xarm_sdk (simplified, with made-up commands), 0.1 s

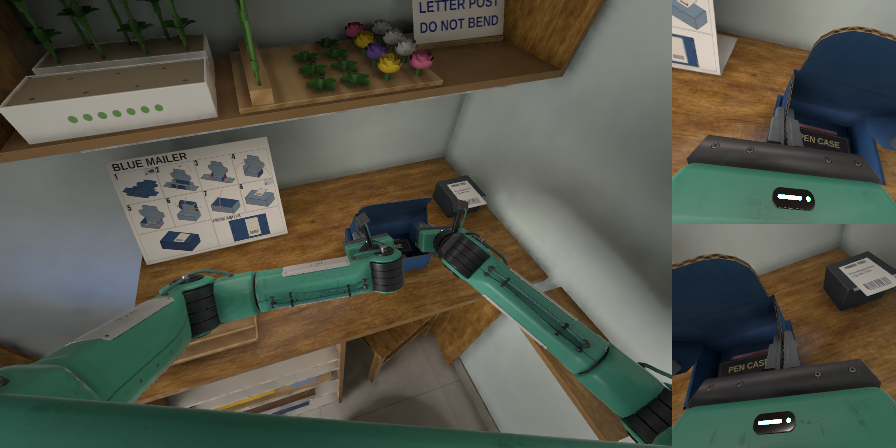R 666 -203 130, 83 17 -53, 18 -98 -4, 2. L 620 -22 128, 81 25 -54, 31 -95 3, 2. Base. Camera 133 3 744, 65 4 -76, 7 -100 0
right.set_servo_cartesian([666.1, -203.0, 130.3, -176.2, -58.1, 6.8])
right.set_gripper_position(16)
left.set_servo_cartesian([620.0, -21.9, 128.4, 176.6, -57.5, 21.1])
left.set_gripper_position(16)
base.move(0.0, 0.0, 0.0)

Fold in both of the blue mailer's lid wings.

right.set_servo_cartesian([658.4, -206.0, 118.5, -174.8, -66.6, 6.6])
right.set_gripper_position(1)
left.set_servo_cartesian([612.0, -22.5, 114.9, 175.9, -65.7, 20.2])
left.set_gripper_position(0)
